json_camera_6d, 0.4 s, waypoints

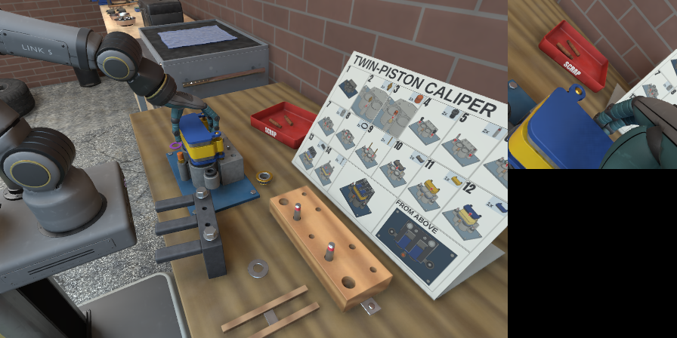R -132 -81 645, 3 79 61, 90 -29 32, 66, tips 13 0 104, 20 78 105, 5 78 105. Base. Camera 457, -3 -79 -62
{"arm": {"position": [-0.132, -0.081, 0.645], "rotation": [-0.430, -0.544, 0.721, 0.902, -0.287, 0.322], "gripper": 0.066, "thumb": [0.013, 0.000, 0.104], "index": [0.020, 0.078, 0.105], "middle": [0.005, 0.078, 0.105]}, "base": [0.000, 0.000, 0.000]}

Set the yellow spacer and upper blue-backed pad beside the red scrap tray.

{"arm": {"position": [-0.133, -0.079, 0.647], "rotation": [-0.430, -0.545, 0.720, 0.902, -0.287, 0.322], "gripper": 0.060, "thumb": [0.013, 0.004, 0.104], "index": [0.020, 0.074, 0.105], "middle": [0.005, 0.074, 0.105]}, "base": [0.000, 0.000, 0.000]}
